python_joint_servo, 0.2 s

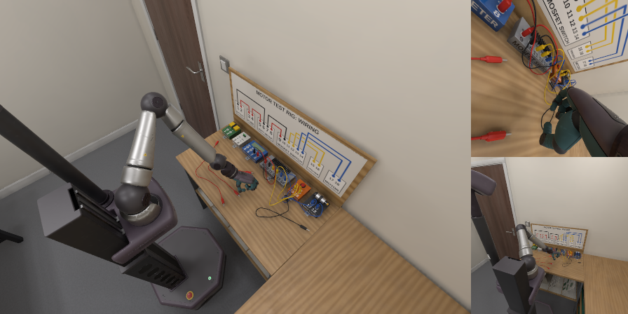R joints -40 64 -46 116 49 -6 -12, 485 -126 895, -18 -42 -89, 89 -45 3, 13, tips 17 27 106, 17 68 107, 6 43 74, -10 40 66, -21 40 60. Torso joints 778. Base. Camera 174 -523 1862, 33 50 -80, 78 -62 -7
arm.servo_j([-0.691, 1.119, -0.805, 2.026, 0.858, -0.101, -0.207])
arm.gripper.move(0.013)
arm.move_thumb(0.017, 0.027, 0.106)
arm.move_index(0.017, 0.068, 0.107)
arm.move_middle(0.006, 0.043, 0.074)
arm.move_ring(-0.010, 0.040, 0.066)
arm.move_little(-0.021, 0.040, 0.060)
torso.move(0.778)
base.move(0.000, 0.000, 0.000)

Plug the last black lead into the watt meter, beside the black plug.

arm.servo_j([-0.442, 1.050, -0.759, 2.008, 0.913, -0.049, -0.114])
arm.gripper.move(0.014)
arm.move_index(0.017, 0.067, 0.107)
arm.move_little(-0.022, 0.040, 0.059)
